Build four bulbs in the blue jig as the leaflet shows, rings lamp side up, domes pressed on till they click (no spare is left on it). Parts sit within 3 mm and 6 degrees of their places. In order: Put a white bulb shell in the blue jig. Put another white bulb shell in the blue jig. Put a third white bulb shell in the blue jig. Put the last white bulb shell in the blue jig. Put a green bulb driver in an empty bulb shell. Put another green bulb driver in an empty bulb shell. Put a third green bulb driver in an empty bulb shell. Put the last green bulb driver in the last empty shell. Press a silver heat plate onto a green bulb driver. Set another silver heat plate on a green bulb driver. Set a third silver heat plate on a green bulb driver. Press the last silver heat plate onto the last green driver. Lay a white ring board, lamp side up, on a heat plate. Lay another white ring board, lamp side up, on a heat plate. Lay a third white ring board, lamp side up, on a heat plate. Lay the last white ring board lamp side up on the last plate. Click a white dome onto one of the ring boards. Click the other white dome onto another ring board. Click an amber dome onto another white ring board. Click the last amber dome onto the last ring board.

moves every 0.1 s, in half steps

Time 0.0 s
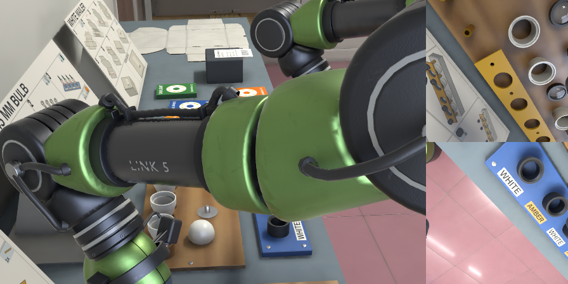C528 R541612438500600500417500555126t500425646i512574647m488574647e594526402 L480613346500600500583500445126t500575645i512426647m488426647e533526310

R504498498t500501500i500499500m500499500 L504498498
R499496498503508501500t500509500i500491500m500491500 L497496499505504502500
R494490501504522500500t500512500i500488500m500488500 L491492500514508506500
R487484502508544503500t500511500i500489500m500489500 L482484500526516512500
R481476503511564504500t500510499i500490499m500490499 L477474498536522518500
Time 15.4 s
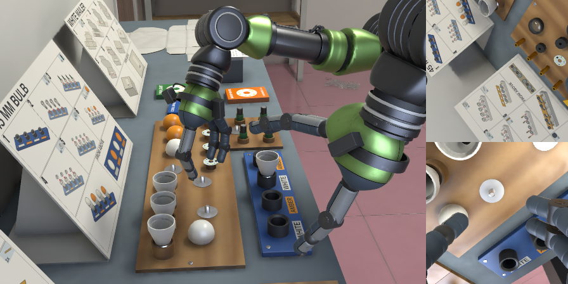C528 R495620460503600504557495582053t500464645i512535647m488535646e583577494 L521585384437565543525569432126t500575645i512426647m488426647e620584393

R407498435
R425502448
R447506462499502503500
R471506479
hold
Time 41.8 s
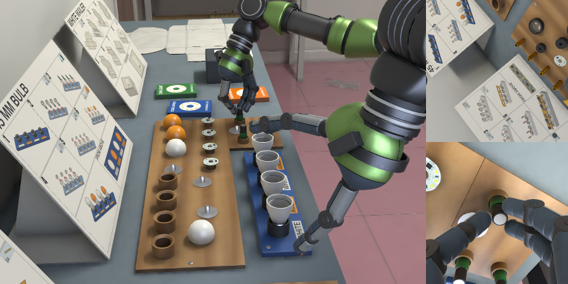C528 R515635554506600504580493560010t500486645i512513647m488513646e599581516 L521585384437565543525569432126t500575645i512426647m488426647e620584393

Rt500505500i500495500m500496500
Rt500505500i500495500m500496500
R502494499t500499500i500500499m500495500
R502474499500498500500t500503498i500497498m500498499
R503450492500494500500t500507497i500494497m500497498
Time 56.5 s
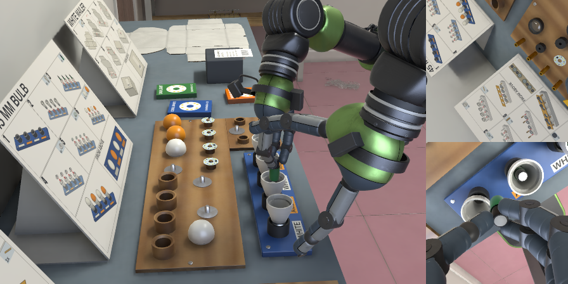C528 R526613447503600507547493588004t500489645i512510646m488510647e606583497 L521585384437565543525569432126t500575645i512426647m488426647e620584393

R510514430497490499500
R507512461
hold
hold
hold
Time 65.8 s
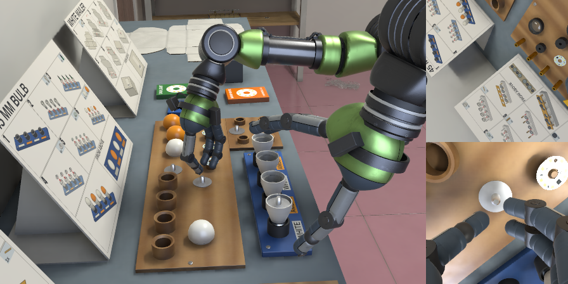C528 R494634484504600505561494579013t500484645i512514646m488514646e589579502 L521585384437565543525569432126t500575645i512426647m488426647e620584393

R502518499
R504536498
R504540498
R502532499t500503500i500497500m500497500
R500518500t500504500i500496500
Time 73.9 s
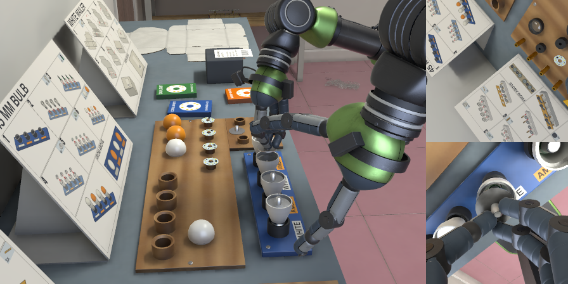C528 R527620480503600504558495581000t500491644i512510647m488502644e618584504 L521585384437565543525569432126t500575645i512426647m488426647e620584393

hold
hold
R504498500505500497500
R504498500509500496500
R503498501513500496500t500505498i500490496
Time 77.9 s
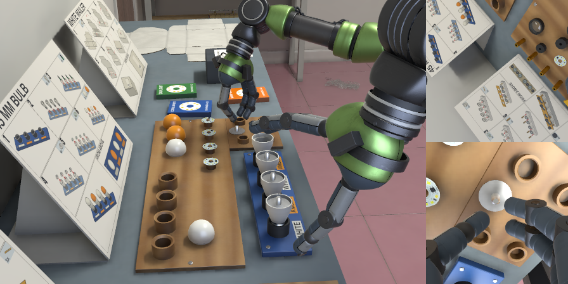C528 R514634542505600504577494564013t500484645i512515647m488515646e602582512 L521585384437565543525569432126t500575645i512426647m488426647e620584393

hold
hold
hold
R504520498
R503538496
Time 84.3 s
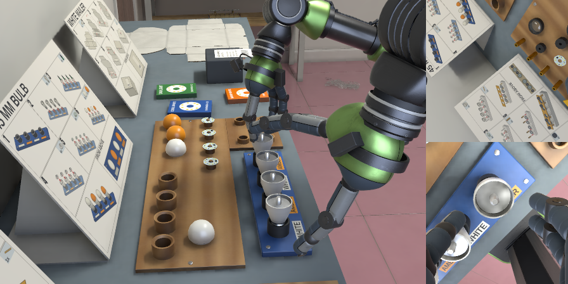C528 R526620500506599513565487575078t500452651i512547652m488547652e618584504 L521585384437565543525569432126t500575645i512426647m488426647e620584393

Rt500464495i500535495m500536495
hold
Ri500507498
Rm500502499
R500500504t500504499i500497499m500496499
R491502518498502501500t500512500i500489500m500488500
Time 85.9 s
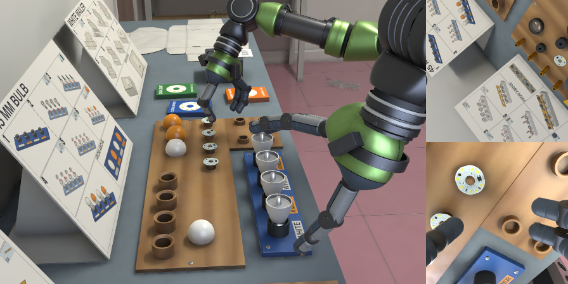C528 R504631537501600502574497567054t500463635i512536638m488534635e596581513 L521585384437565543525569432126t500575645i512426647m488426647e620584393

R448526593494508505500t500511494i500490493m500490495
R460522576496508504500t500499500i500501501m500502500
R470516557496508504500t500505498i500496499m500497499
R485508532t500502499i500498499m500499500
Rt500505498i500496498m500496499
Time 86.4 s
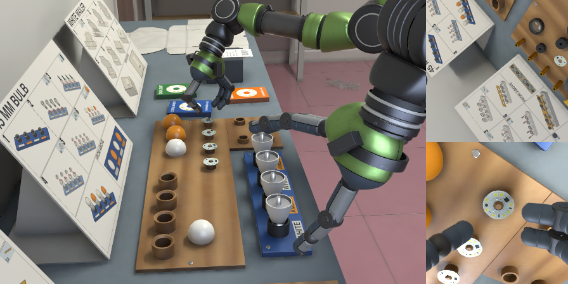C528 R496636552499600498577502563039t500471630i512529632m488528631e585576522 L520585384437565543525569432126t500575645i512426647m488426647e620584393

R499498503501500502500t500503500i500496499m500497500
Rt500502499i500498499m500499499
Rt500501501i500498500m500498500
Rt500502500i500499500
Rt500499500i500500501m500500501
R503498496t500499500i500499500m500499500
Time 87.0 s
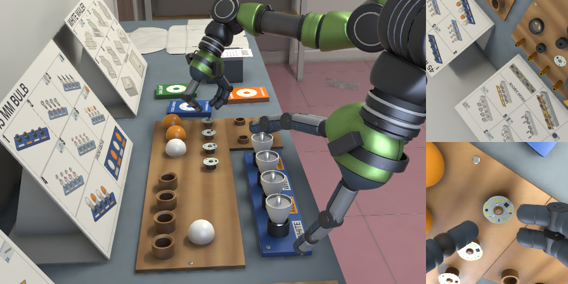C528 R495636553498600498578503563031t500476629i512524631m488524631e585576523 L521585384437565543525569432126t500575645i512426647m488426647e620584393

Rt500499500m500500499
Rm500500499
hold
hold
R502516499
R502534499
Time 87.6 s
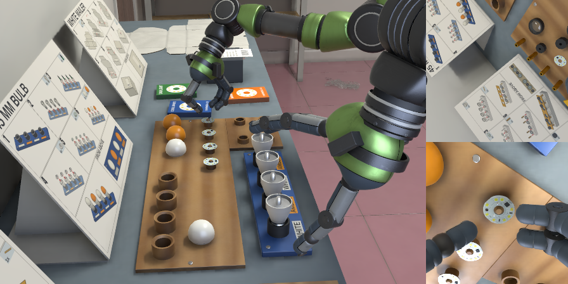C528 R495637553498600498578503563032t500475629i512524631m488524630e585576522 L521585384437565543525569432126t500575645i512426647m488426647e620584393

R502540499t500502499i500498499m500499500
R502532499t500502500i500498500
R502520499
R502512499t500504499i500497500m500497500
Rt500501500i500499500m500499500
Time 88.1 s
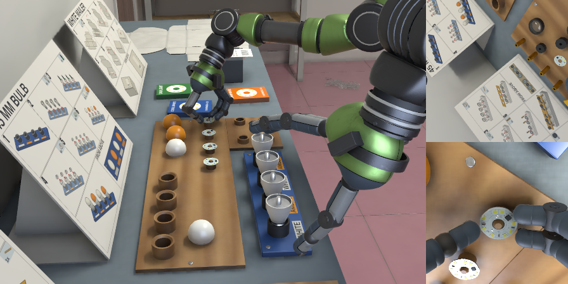C528 R495643552498600498578503563028t500477629i512522630m488522630e585576523 L521585384437565543525569432126t500575645i512426647m488426647e620584393

Ri500501500
Rt500499501i500501500
Rt500499501m500500501
hold
Rt500504500i500496500m500496500
Rt500505500i500495500m500495500
R502498499500498500500t500505500m500495500
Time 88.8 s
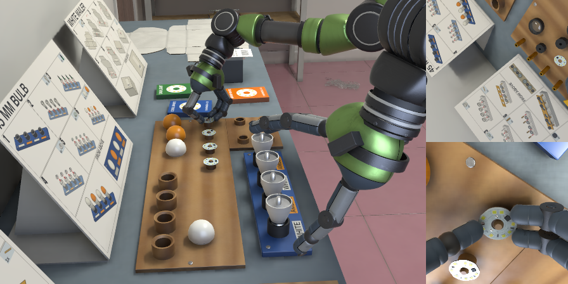C528 R495643553498600498578503563021t500481629i512519630m488519631e585576523 L521585384437565543525569432126t500575645i512426647m488426647e620584393

Rt500499500i500498500m500501500
Rt500501499m500499499
hold
Rt500502499
hold
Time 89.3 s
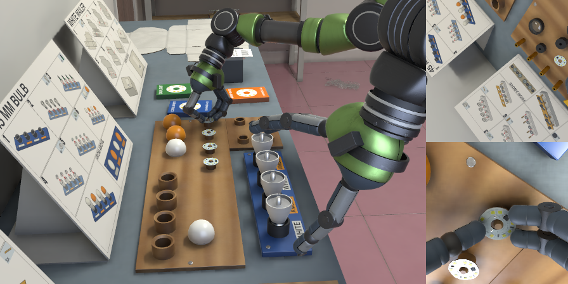C528 R495643553498600498577503564019t500482628i512518630m488518630e584575523 L521585384437565543525569432126t500575645i512426647m488426647e620584393

hold
R502494499
R504486498
R504472496500498500500
R508458489500496500500
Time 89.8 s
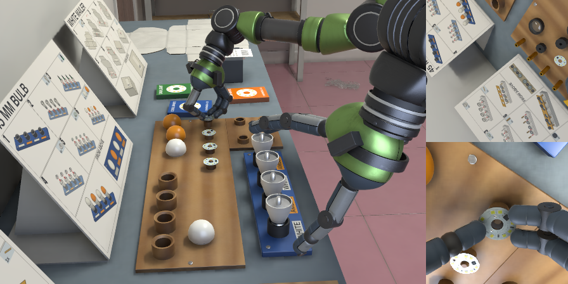C528 R495641552498600498577503564018t500482628i512518630m488518630e585576523 L520585384437565543525569432126t500575645i512426647m488426647e620584393

R522446464500494500500
R538438434500492500500
R553440409500492500500
R562444395500492500500
R566454391500490500500
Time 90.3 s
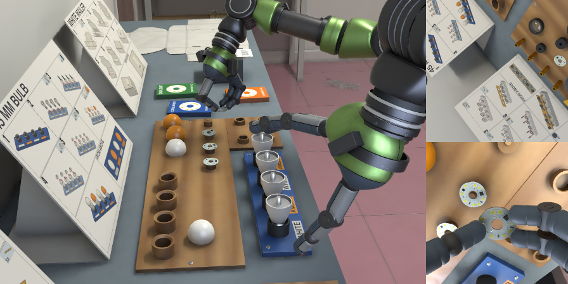C528 R505629536498600499573503568018t500482628i512518630m488518630e595580515 L521585384437565543525569432126t500575645i512426647m488426647e620584393

R567460388500490500500
R566466386499490498500
R566470386499492498500
R565474389497492499500
R563478397498492501500
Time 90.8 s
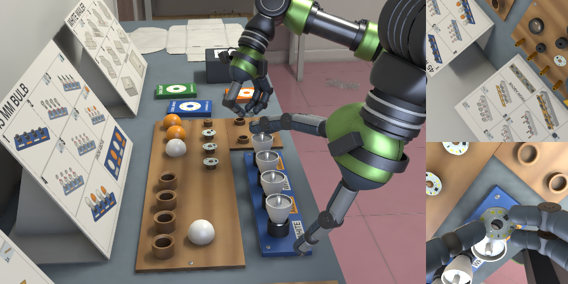C528 R519622512498600499568502573018t500482628i512518630m488518630e612584505 L521585384437565543525569432126t500575645i512426647m488426647e620584393

R554482415498492501500
R540488437499492498500
R522492464
R510496484
hold
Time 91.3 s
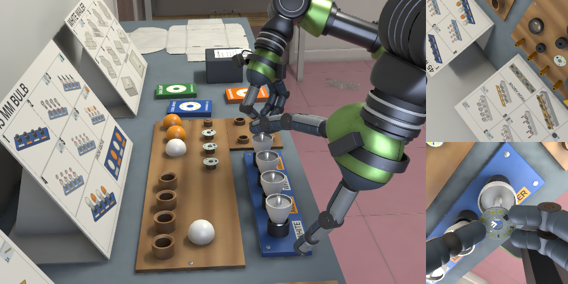C528 R525620501499600498565502576018t500482628i512518630m488518630e621584503 L521585384437565543525569432126t500575645i512426647m488426647e620584393

R502500499
hold
R503502501
R501522502
R499542503
R499548503501500502500
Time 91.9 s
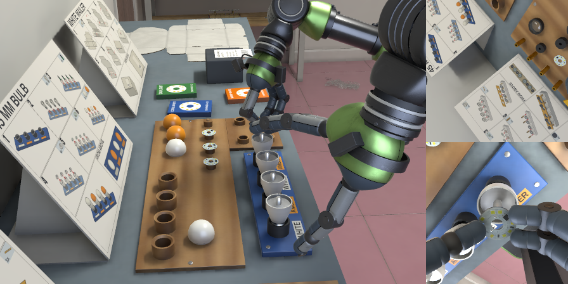C528 R525623501499600498565502576018t500482628i512518630m488518630e621584503 L521585384437565543525569432126t500575645i512426647m488426647e620584393

R501540502
R501526502
R500514500
R500506500
Rt500501500
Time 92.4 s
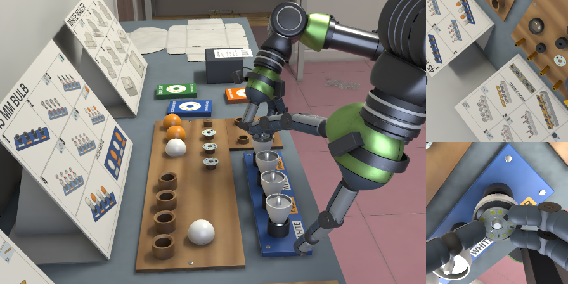C528 R525629501498600498565502576018t500482628i512518630m488518630e622584503 L521585384437565543525569432126t500575645i512426647m488426647e620584393

Rt500499500i500501500m500500501
R503500501t500496501i500503500m500502500
Rt500494501i500505500m500504500
Rm500504500
hold
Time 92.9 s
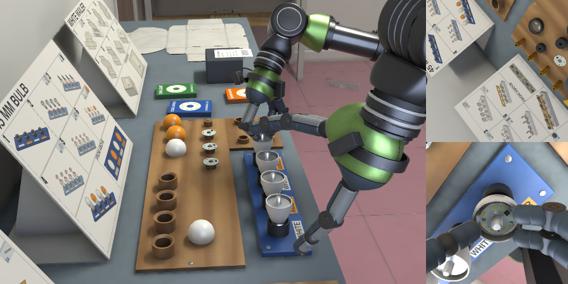C528 R525629501498600498565502576025t500478629i512521630m488520630e622584503 L521585384437565543525569432126t500575645i512426647m488426647e620584393

R501494502t500498500i500502500m500502500
R495478507500502500500
R484464521500504500500
R458472550500506500500
R435496580500508500500
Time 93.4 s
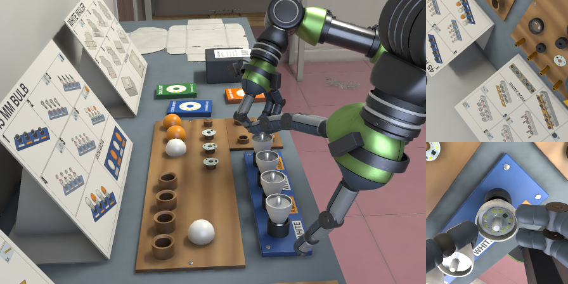C528 R523625504498600499566502575030t500476629i512523631m488523630e618584504 L521585384437565543525569432126t500575645i512426647m488426647e620584393

R419520597500510500500
R415534603500510500500
R415540603500510500500
R420542600500510500500
R431536586501508502500
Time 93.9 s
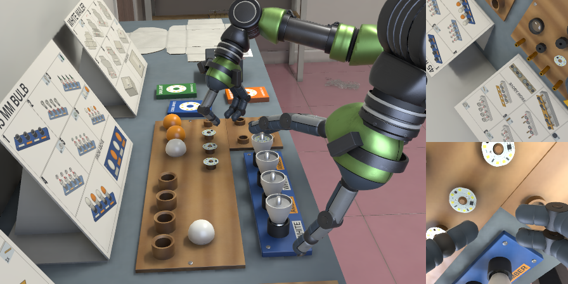C528 R503632526499600498572503570030t500476629i512523631m488523630e598581511 L520585384437565543525569432126t500575645i512426647m488426647e620584393

R448530566501508502500
R470516538
R488508517
hold
R502498499
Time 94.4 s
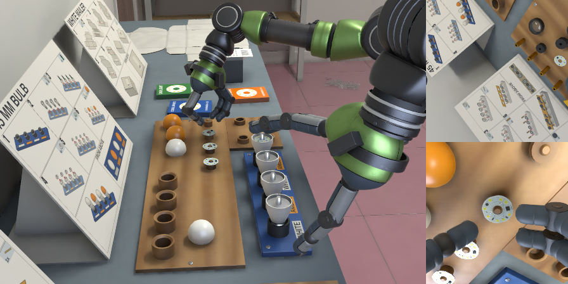C528 R496636535498600498574503567030t500476629i512523631m488523630e590579515 L521585384437565543525569432126t500575645i512426647m488426647e620584393

hold
R502500499
R501516497
R501532497
R501536497t500502499i500498499m500499499
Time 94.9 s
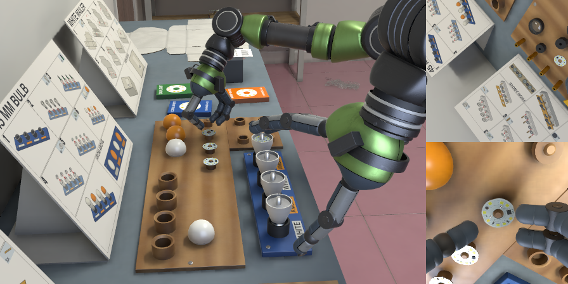C528 R496640535498600498574503567030t500476629i512523631m488523630e590579515 L521585384437565543525569432126t500575645i512426647m488426647e620584393

R502530499t500500501i500499500m500500501
R502520499t500502500i500499500m500499500
R502512499i500499500m500499500
Rt500501500m500499500
hold
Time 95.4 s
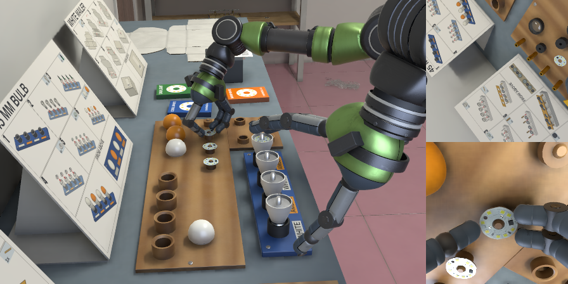C528 R496643535498600498574503567027t500477629i512522630m488522630e590579515 L521585384437565543525569432126t500575645i512426647m488426647e620584393

hold
Rt500504500i500496500m500496500
R503498501500498500500t500505500m500495500
Rt500505500i500496500m500495500
Rt500501500i500495500m500495500
R502500499t500501499i500499500m500500499
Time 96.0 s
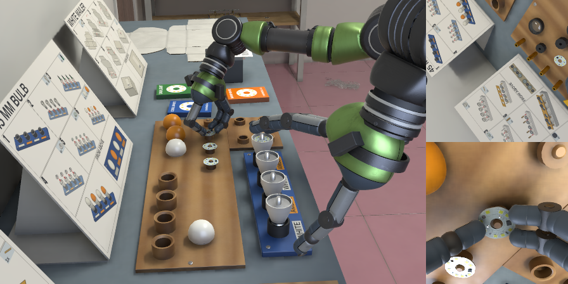C528 R496643535498600498573503568018t500482629i512517631m488517631e590579515 L521585384437565543525569432126t500575645i512426647m488426647e620584393

Rm500500499
Rt500503499i500499499m500499499
hold
R502494499
R502486499
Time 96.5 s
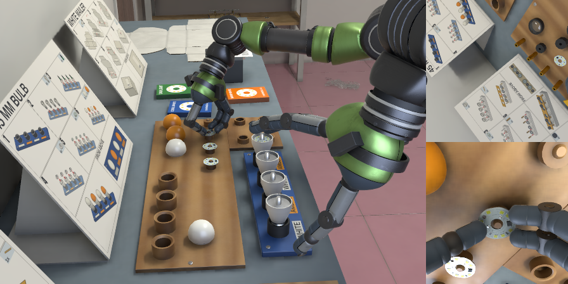C528 R496643535498600498573503568018t500483629i512518630m488518630e590579515 L521585384437565543525569432126t500575645i512426647m488426647e620584393

R503470496500498500500
R506454490501496502500
R520436468501492502500
R537424439500490500500
R552428411500488500500
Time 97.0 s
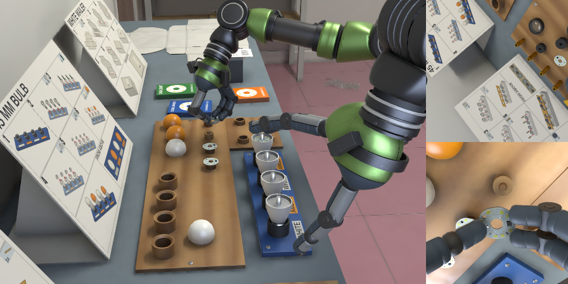C528 R500631528497600498570503571018t500483629i512518630m488518630e593580513 L521585384437565543525569432126t500575645i512426647m488426647e620584393

R561438394499488498500
R565454385499488498500
R566464382497490499500
R568472381498490501500
R570476380498488501500
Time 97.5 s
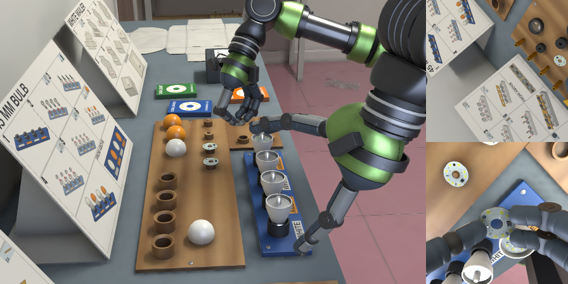C528 R513622503497600498564503577018t500483629i512518630m488518630e608583505 L521585384437565543525569432126t500575645i512426647m488426647e620584393

R569482383500488500500
R564486387499490498500
R552490407499490498500
R539494431497492499500
R523496462
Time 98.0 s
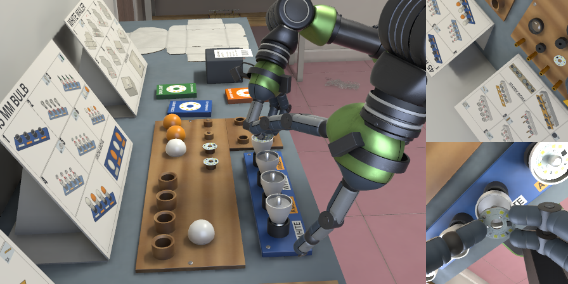C528 R525620482498600498558503581018t500483629i512518630m488518630e620584504 L521585384437565543525569432126t500575645i512426647m488426647e620584393

R512498483
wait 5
R501500502
hold
hold
hold
R503520501
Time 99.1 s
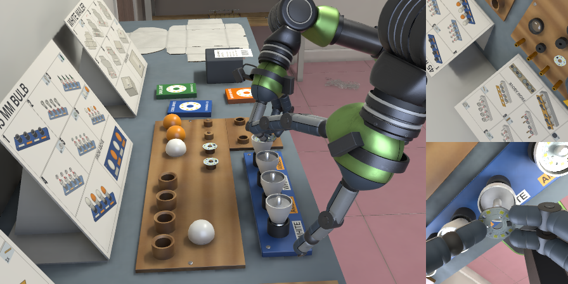C528 R526620481498600497558503582018t500483629i512518630m488518630e621584504 L521585384437565543525569432126t500575645i512426647m488426647e620584393

R502538499
R503546501
R500538500
R501526502
R500516500
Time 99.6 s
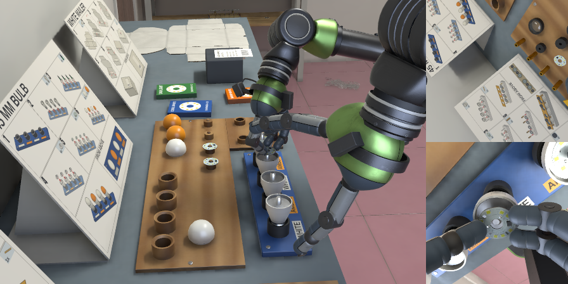C528 R526628481498600497558503582018t500483629i512518630m488518630e622584504 L521585384437565543525569432126t500575645i512426647m488426647e620584393

R502508499
hold
R503502501t500499500i500499500m500499500
Rt500496500i500503500m500503500
Rt500494500i500505500m500505500
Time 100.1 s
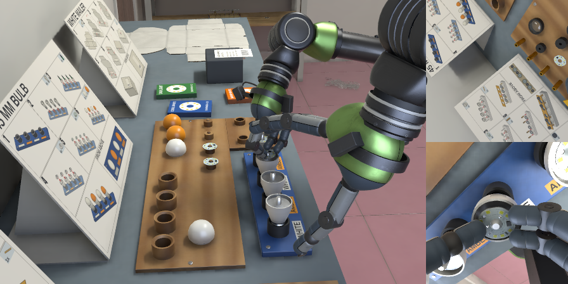C528 R526629481498600497558503582019t500482629i512518630m488518630e622584504 L521585384437565543525569432126t500575645i512426647m488426647e620584393

hold
hold
R500494500t500498500i500502500m500502500
R497478504500502500500
R491464513500504500500
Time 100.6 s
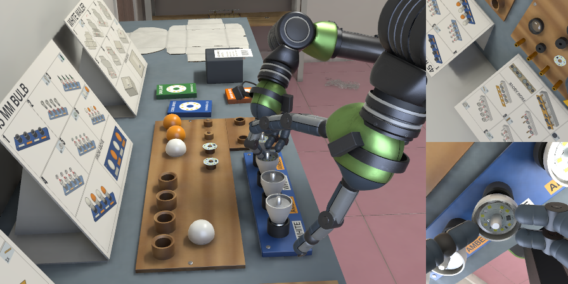C528 R525628481498600497558503581029t500476629i512523630m488523630e622584504 L521585384437565543525569432126t500575645i512426647m488426647e620584393

R470468539500506500500
R447482569500508500500
R431502590500510500500
R424516598500510500500
R424528598501510502500
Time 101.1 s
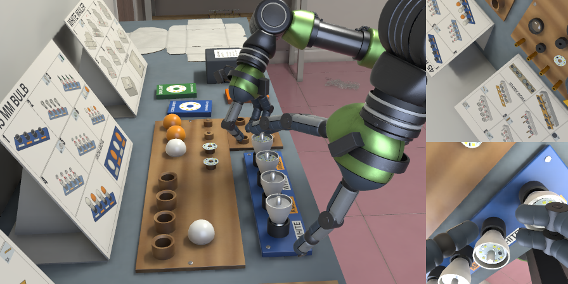C528 R514625495498600497563503578030t500476629i512523630m488523630e611584504 L521585384437565543525569432126t500575645i512426647m488426647e620584393

R428532597501510502500
R431536590503510501500
R437536583503508501500
R450534565503508501500
R465530547500506500500
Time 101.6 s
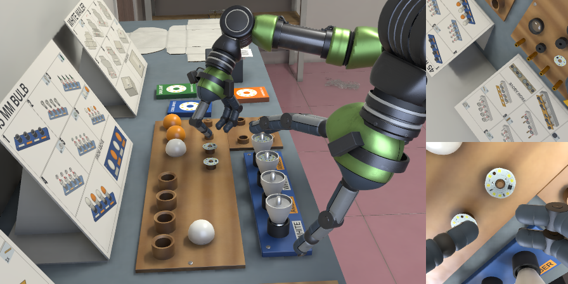C528 R499633514498600498568503573030t500476629i512523630m488523630e596581509 L521585384437565543525569432126t500575645i512426647m488426647e620584393

R482520527
R495508512501502502500
hold
hold
hold
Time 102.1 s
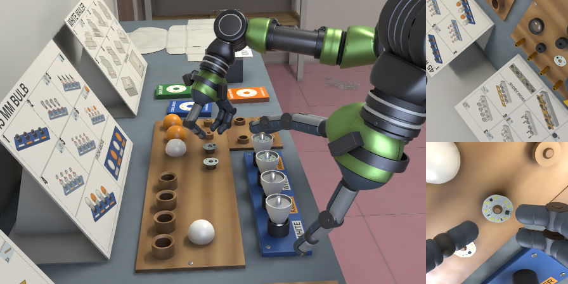C528 R497636518498600498569503572030t500476629i512523630m488523630e594581510 L521585384437565543525569432126t500575645i512426647m488426647e620584393

hold
hold
R500518500
R499534498
R502540499t500502500i500499500m500499500
R502532499500500500500t500500501i500500501m500500501
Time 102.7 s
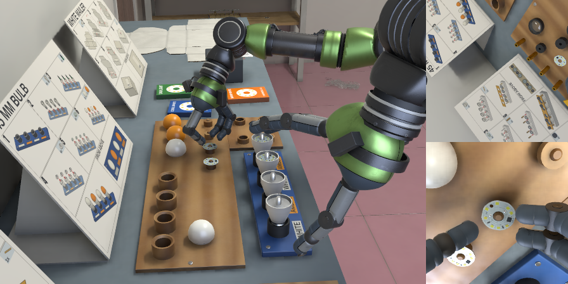C528 R496641518498600498569503572030t500476629i512523630m488523630e594580510 L521585384437565543525569432126t500575645i512426647m488426647e620584393

R502520499t500502500i500499500m500498500
R502512499t500500501m500499500
hold
hold
hold
Rt500505499i500496500m500496500
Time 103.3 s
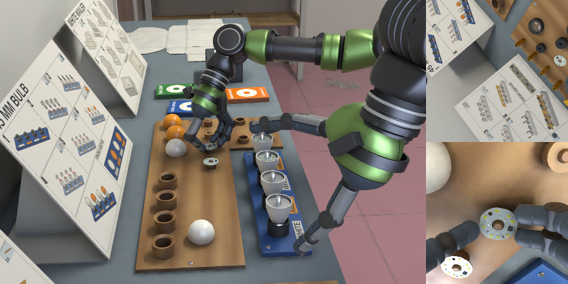C528 R497644517498600498569503572028t500477630i512523630m488522631e594580510 L521585384437565543525569432126t500575645i512426647m488426647e620584393

Rt500506499i500495500m500495500
Ri500495500m500495500
Rt500501500i500500499m500499500
Rt500501499i500500499m500500499
Ri500501500
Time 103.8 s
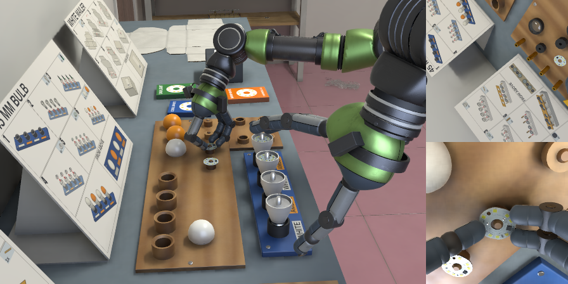C528 R497643517498600498569503572020t500482629i512519630m488518630e594580510 L521585384437565543525569432126t500575645i512426647m488426647e620584393

Rt500502499i500498500m500498499
Rm500498500
R501494502
R502486499
R501470497500496500500
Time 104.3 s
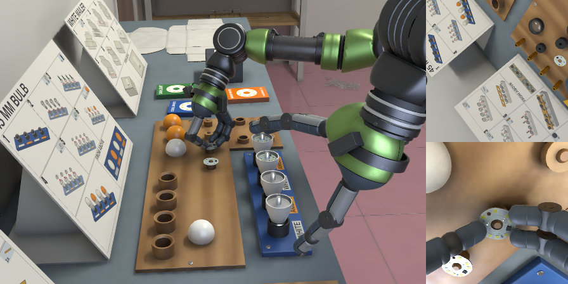C528 R497643518498600498569503572018t500483628i512518630m488518630e594580510 L521585384437565543525569432126t500575645i512426647m488426647e620584393

R506454490500494500500
R521434465500492500500
R537424435500490500500
R552428407500488500500
R559440390500488500500
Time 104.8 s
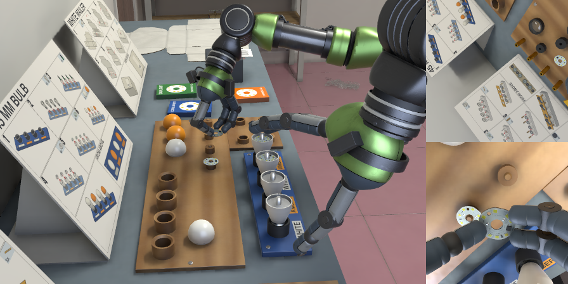C528 R501630508498600498565503576018t500483628i512518630m488518630e599582507 L521585384437565543525569432126t500575645i512426647m488426647e620584393

R564454383499488498500
R565464380499488498500
R566472377497486499500
R566476377498486501500
R566480377498488501500
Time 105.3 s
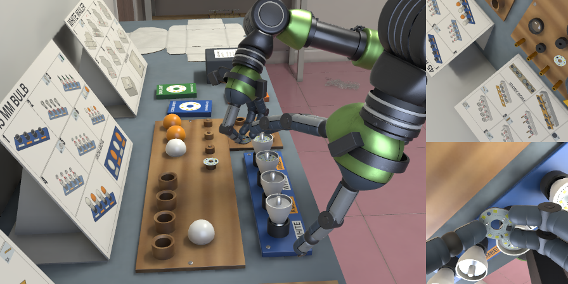C528 R514622485498600498558503582018t500483628i512518630m488518630e611584503 L521585384437565543525569432126t500575645i512426647m488426647e620584393

R565484380499488498500
R556490398499490498500
R543492425499490498500
R526496458
hold
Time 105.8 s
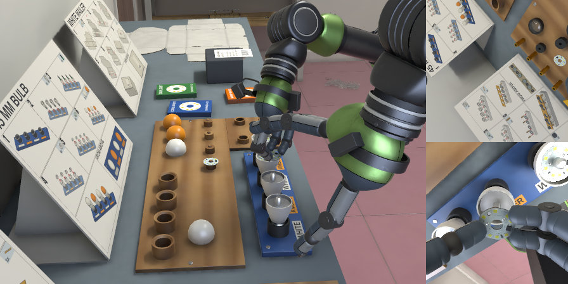C528 R526620462499600498551502586018t500483628i512518630m488518630e616584503 L521585384437565543525569432126t500575645i512426647m488426647e620584393

hold
R502500499498500501500
hold
hold
R502520504
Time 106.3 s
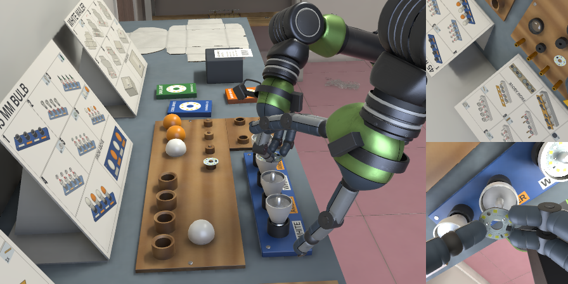C528 R526620461499600497550503586018t500483628i512518630m488518630e616584503 L521585384437565543525569432126t500575645i512426647m488426647e620584393

R500540504
R501548506
R502540504
R503528501
R503516501
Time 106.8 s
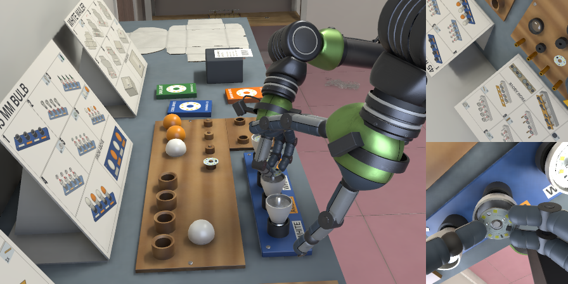C528 R526628462499600497550503586018t500483628i512518630m488518630e618584503 L521585384437565543525569432126t500575645i512426647m488426647e620584393

R503508501
Rt500501500
Rt500499500i500501500m500501500
R502502499t500496500i500503500m500503500
Rt500494501i500505501m500505501
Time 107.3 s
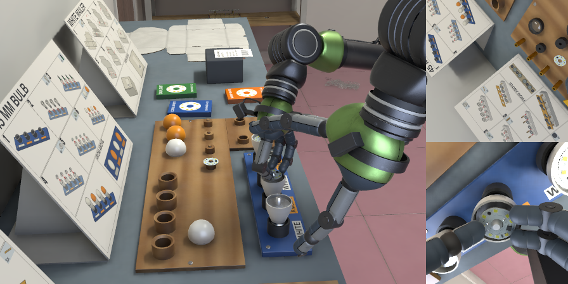C528 R526629462499600497550503586020t500481629i512518630m488518630e618584504 L521585384437565543525569432126t500575645i512426647m488426647e620584393

Rm500504500
R501498502
R501492502t500498500i500502500m500502500
R498476505500502500500
R492464515500504500500
